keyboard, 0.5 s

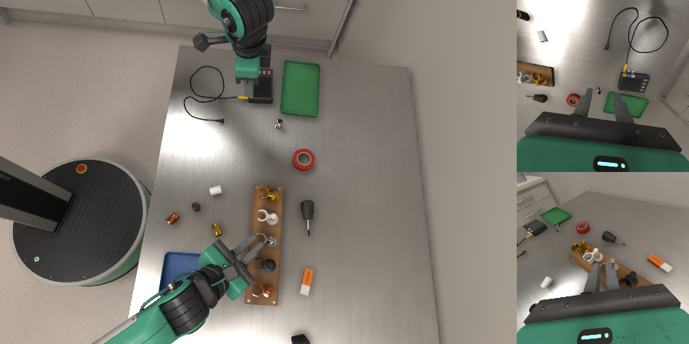R 34 721 77, 62 52 59, 69 -1 -72, 12. L 17 618 436, 5 100 0, 6 0 100, 40. Camera 820, 6 94 33, 100 -6 0

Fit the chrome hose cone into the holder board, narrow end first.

R> a71 r46 s65 L> d43 f49 s7 i1 q19 l6
